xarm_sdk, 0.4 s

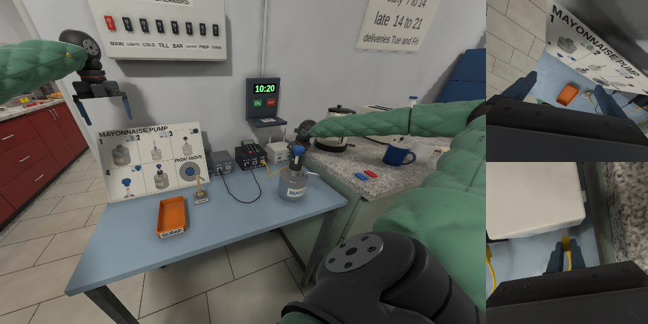R 569 -802 48, 34 -12 -93, -34 -94 -1, 14. L 882 -73 335, 0 0 -100, 0 -100 0, 110. Camera 130 -65 494, 66 -56 -50, -64 -77 0
right.set_servo_cartesian([568.8, -801.7, 47.7, -179.6, -20.8, -20.1])
right.set_gripper_position(108)
left.set_servo_cartesian([882.2, -73.3, 335.1, -179.9, 0.1, 0.1])
left.set_gripper_position(850)

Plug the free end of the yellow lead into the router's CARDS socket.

right.set_servo_cartesian([578.6, -805.8, 49.4, -179.6, -20.8, -20.1])
right.set_gripper_position(0)
left.set_servo_cartesian([882.2, -73.3, 335.1, -179.9, 0.0, 0.1])
